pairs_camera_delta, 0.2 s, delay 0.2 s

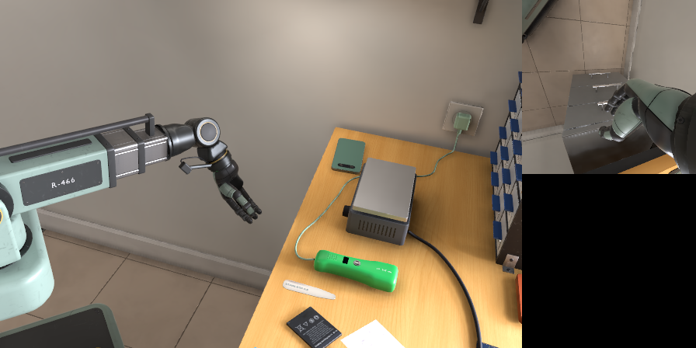R -27 98 1299, 64 73 -23, -6 35 94, 32, tips 15 23 124, 21 70 126, 4 70 125, -12 71 122. Camera 1017, 5 -82 -58

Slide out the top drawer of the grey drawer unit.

position x=+17 y=+39 z=+84 rotation rx=-12.3 ry=-12.1 rz=-9.8 grip=+1 thumb thumb_x=+0 thumb_y=+0 thumb_z=+0 index index_x=+0 index_y=+0 index_z=+0 middle middle_x=+0 middle_y=+0 middle_z=+0 ring ring_x=+0 ring_y=-1 ring_z=+0
